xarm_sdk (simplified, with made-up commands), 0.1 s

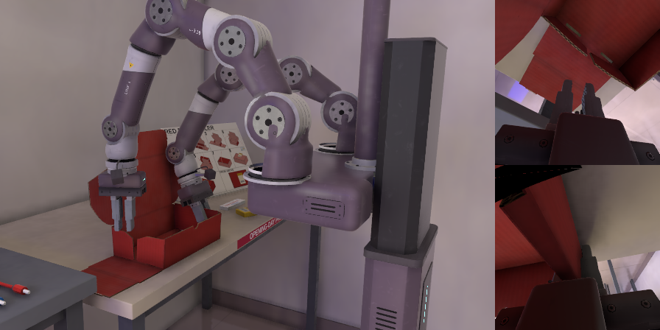R 396 -57 35, -42 -2 -91, 1 -100 2, 14. L 425 232 111, 0 0 -100, -88 -47 0, 16. Base. Camera -293 926 435, 49 -85 -18, -87 -50 2
right.set_servo_cartesian([395.5, -57.4, 35.2, 179.0, 25.1, -0.1])
right.set_gripper_position(123)
left.set_servo_cartesian([424.8, 232.4, 111.3, 179.8, 0.0, -61.7])
left.set_gripper_position(149)
base.move(0.0, 0.0, 0.0)

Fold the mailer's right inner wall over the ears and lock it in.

right.set_servo_cartesian([394.9, -58.8, 29.5, 178.6, 25.5, -0.8])
right.set_gripper_position(108)
left.set_servo_cartesian([425.4, 232.4, 111.1, 179.8, 0.1, -61.7])
base.move(0.1, -0.1, 0.0)
